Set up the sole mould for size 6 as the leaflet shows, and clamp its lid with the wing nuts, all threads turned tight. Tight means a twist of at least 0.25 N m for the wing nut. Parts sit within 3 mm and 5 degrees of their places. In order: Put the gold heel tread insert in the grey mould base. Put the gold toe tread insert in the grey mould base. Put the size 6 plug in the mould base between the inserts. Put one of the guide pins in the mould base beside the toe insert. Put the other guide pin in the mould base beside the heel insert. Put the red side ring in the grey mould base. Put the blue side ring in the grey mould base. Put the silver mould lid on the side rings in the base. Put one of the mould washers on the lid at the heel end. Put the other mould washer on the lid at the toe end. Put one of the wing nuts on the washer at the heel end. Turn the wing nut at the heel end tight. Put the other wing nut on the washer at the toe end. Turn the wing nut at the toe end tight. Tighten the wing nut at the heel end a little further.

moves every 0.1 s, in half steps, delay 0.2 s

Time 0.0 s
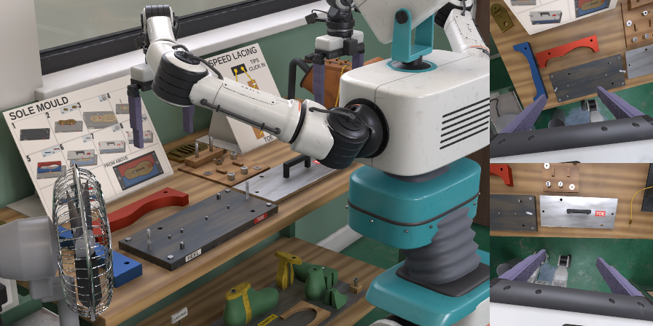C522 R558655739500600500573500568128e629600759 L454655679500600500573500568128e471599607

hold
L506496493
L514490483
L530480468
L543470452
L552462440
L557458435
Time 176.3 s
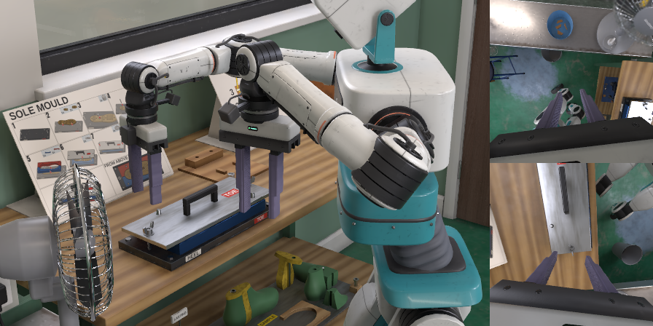C522 R446680657500600500558500419070e497616712 L506648569500600500411500546045e550607514

hold
hold
hold
hold
hold
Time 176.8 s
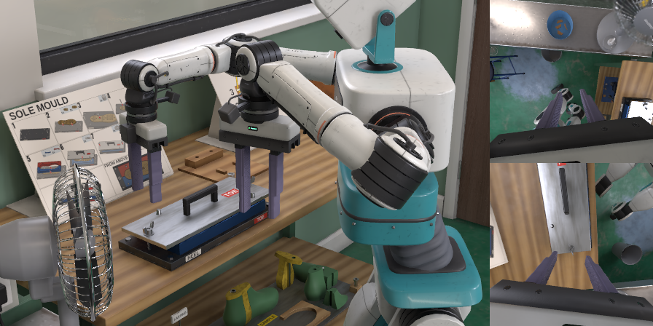C522 R446679657500600500558500419070e497616712 L506648569500600500411500546045e550607514

hold
hold
hold
hold
hold
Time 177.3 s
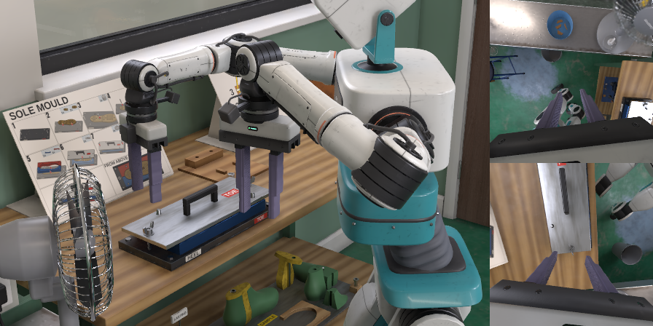C522 R446679657500600500558500419070e497616712 L506648569500600500411500546045e550607514

done
